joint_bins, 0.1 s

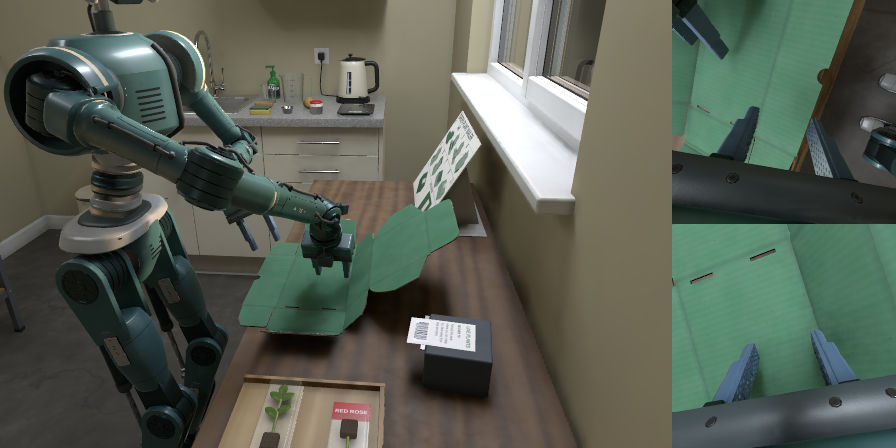R joints 73 19 -110 75 96 -38 -34, 478 3 30, 3 44 -90, 100 -9 -1, 57. L joints 23 35 -74 130 9 -85 -8, 303 60 73, 42 -19 -89, -91 -8 -42, 52. Torso joints 485. Base. Camera 619 -1022 618, -12 90 -41, 99 12 -2

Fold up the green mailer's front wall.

126 126 127 123 133 129 120 131 128 125 127 125 126 127 128 121 128 128 128 128
